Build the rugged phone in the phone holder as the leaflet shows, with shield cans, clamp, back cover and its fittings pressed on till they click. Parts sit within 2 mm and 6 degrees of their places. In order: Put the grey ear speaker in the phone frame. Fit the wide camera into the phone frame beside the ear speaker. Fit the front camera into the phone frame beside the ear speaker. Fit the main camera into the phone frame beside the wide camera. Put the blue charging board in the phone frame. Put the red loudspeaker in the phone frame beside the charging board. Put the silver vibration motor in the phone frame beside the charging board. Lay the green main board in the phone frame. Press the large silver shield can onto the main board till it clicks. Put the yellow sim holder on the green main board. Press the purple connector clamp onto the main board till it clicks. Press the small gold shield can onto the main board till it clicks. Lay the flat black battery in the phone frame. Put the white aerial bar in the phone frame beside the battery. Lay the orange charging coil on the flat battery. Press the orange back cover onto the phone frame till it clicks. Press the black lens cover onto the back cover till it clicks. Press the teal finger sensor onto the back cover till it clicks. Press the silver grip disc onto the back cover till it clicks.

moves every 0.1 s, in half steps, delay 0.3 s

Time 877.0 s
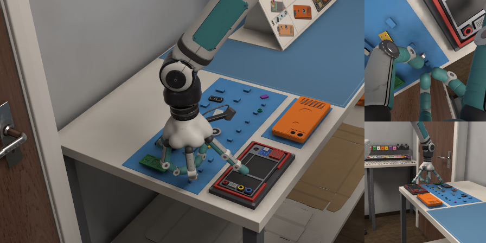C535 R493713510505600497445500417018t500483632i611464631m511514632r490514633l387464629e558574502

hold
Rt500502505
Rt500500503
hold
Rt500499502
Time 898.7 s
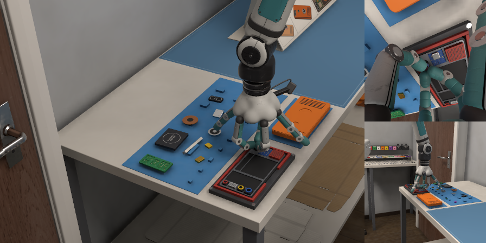C535 R530712531501600498463499407007t500490632i605465636m507509633r493510633l393465634e571558516

R504510500502500501500
R502510501
R499508497
hold
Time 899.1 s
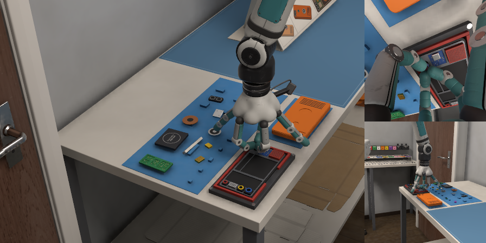C535 R530713531501600499464499407007t500490632i605465636m507509633r493510633l393465634e571558516

Rt500501500r501499499
hold
hold
Rt500501500i502499498
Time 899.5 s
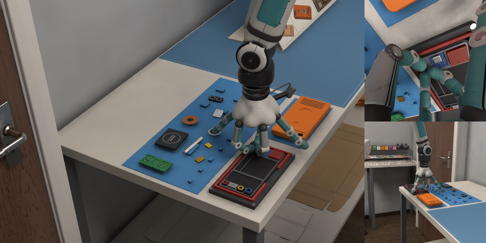C535 R529715530501600499464500407006t500489632i605465636m507509633r493509633l393465634e570560516

Rt500500499i501500500m500499500r500500501
Rt500499500m500501500r500501500
Ri501500499m501501500r499501500
Rt500498500m501502500r499502500
Rt500498500i498500502m501502500r499502500
Rt500498500
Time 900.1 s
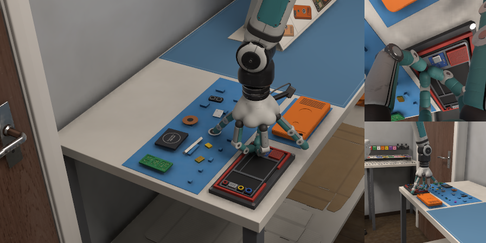C535 R529715530501600499464500407007t500489633i605466636m507509633r492510633l393465634e570560516

R502498501t500498500i504499497l497499498
R502496501i507498494l496499496
R502490501i507498494l496499496
R503484499l497499497
R503484499i503499497l497499498
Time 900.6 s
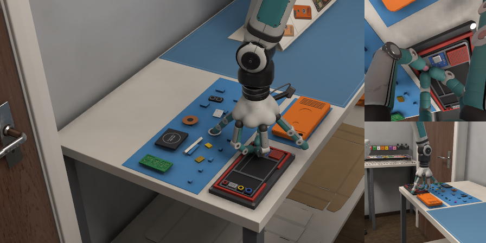C535 R529715530501600499464500407012t500486633i606465635m508511633r491512633l391465633e569560516

R502488501
Ri502500498
Ri503499497
hold
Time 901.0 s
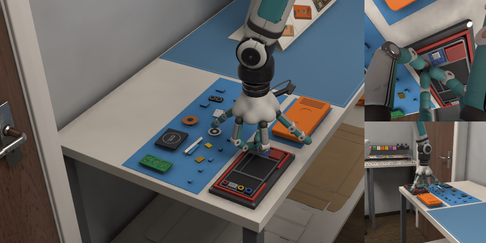C535 R529712530501600499464500407013t500486633i611464631m509511633r491512633l387463629e571558515

hold
R500494500500506500500t500497500m502503500r498503500
R494492499500514500500t500493500m504506500r496505500
R487492499500526500500t500490500m506508500r494508500
R482492496500538500500t500489500m507509500r494509500
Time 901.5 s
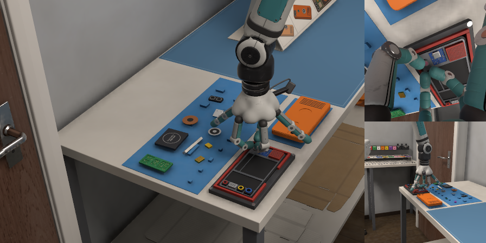C535 R529712530501600499463500407013t500485633i611464631m509512633r491512633l387463629e571558515

R473494497500548500500t500492500m505507500r495507500
R467494496500558500500
R462494496500568500500
R458494496502576501500
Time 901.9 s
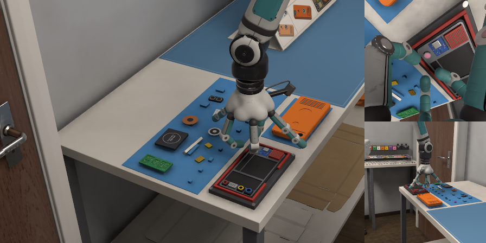C535 R525711530501600499442500418035t500474633i612464630m515520633r485520633l387463629e571558514

R452496494502584501500
R449496492499590502500
R448498494499594502500
R448496494500596500500
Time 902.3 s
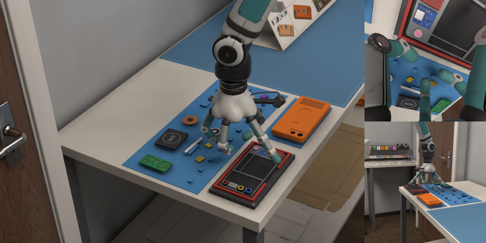C535 R516710529501600500409501460041t500471633i612464630m517523633r483523633l387463629e568561513

R446498493500596500500
R445498495502596501500
R446498493502598501500
R446498493499598502500
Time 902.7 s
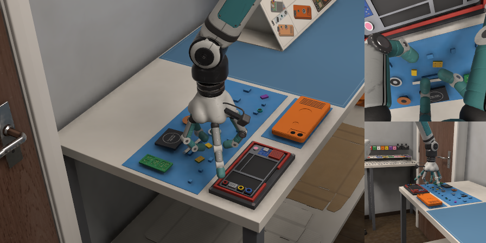C535 R503710528501600500405501530041t500471633i612464630m517523633r483523633l387463629e564566511

R448500494499596502500
R450502495500592500500
R452502494500586500500
R454502495501580503500
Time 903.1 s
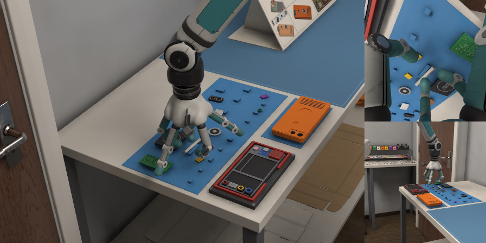C535 R491710526501600500450500587041t500471633i612464630m517523633r483523633l387463629e560573510

R459502494501572503500
R465502495500564500500
R472504498500556500500
R477504498501544503500
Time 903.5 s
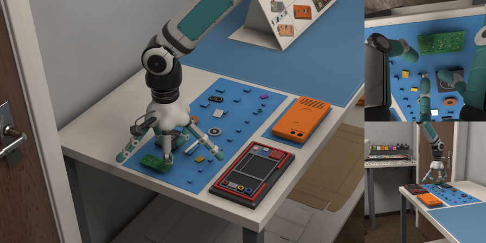C535 R479711525501600500512500599041t500471633i612463630m517523633r483523633l387463629e556581509

R484504497501530503500
R492504499500520500500
R498502499500510500500
hold
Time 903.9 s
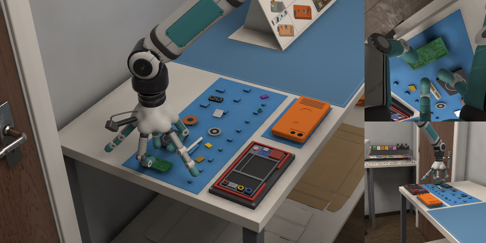C535 R473712525500600500549500587041t500471633i612463630m517523633r483523633l387463629e553588508

hold
hold
R504508500
R504516502497500501500
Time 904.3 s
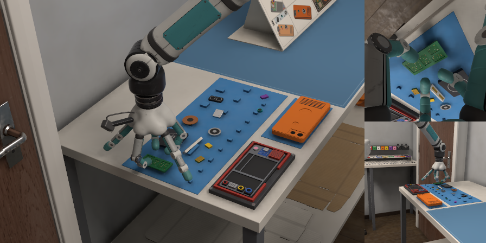C535 R472713525501600500555499584041t500471633i612463630m517523633r483523633l387463629e553590508

R504518502
R502514501
R503506499
hold
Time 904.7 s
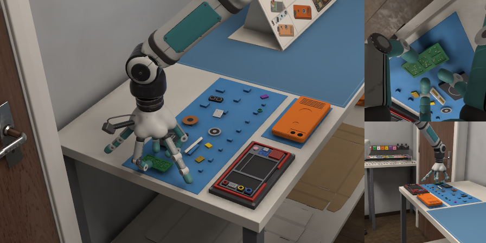C535 R472716525500600499555501584041t500471633i612463630m517523633r483523633l387463629e553592508

hold
hold
Rt500504500i501500499m498497500r502497500
Rt500506500m497496500r503496500
Rm497496500r503496500
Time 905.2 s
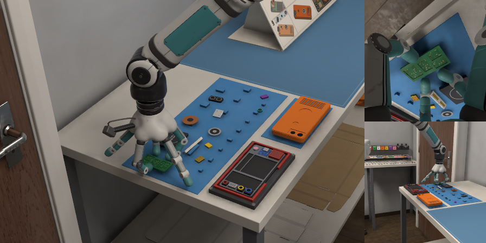C535 R472717524500600499555501584041t500471633i612463630m517523633r483523633l387463629e552593508

Rt500500499m500499500r500499500
Rt500501498i501500499m500498498r500498498l501500501
Ri499500500l503501502
Rt500503499i499500501m499498499r501498499l503501503
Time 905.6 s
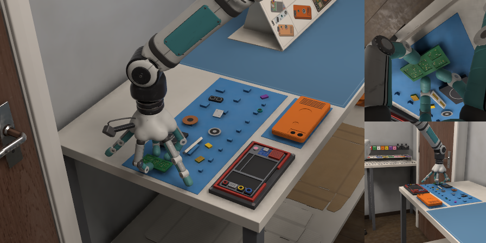C535 R472717524500600499555501584035t500474633i610464631m515521634r485521634l387463629e552593508

Rl503501503
R503494499i501500499l505502504
R502488501l502501502
R502480501
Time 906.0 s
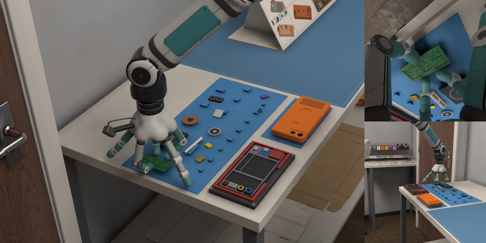C535 R472717525500600499555501584035t500474633i607465634m515521633r485521633l390464631e552593508

R504472500i498501501l501500501
R504476500i497501502l500500499
R504486500
hold
